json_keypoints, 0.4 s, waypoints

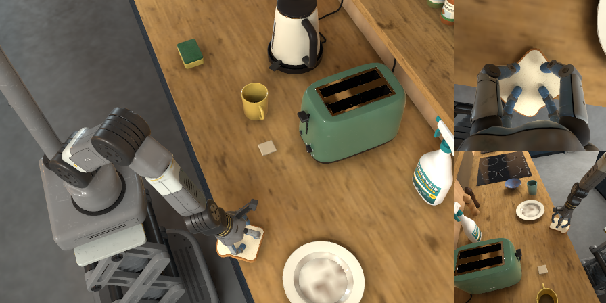R 341 -230 30, 41 7 -91, -52 -80 -29, 47, tips 0 -30 123, 30 0 123, 0 30 123, -30 0 123. Camera 211 -778 1294, 12 53 -84, 94 -34 -9
{"arm": {"points": [292.2, -237.5, 139.3, 358.4, -202.7, 39.7, 323.5, -256.5, 20.2], "thumb": [0.0, -30.4, 123.2], "index": [30.4, 0.0, 122.9], "middle": [0.0, 30.1, 122.8], "ring": [-30.1, 0.0, 122.8]}}

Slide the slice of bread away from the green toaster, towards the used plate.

{"arm": {"points": [286.1, -237.4, 138.0, 355.3, -197.8, 40.0, 314.2, -261.2, 17.2], "thumb": [0.0, -34.5, 123.1], "index": [34.7, 0.0, 122.9], "middle": [0.0, 38.3, 123.7], "ring": [-38.2, 0.0, 123.7]}}
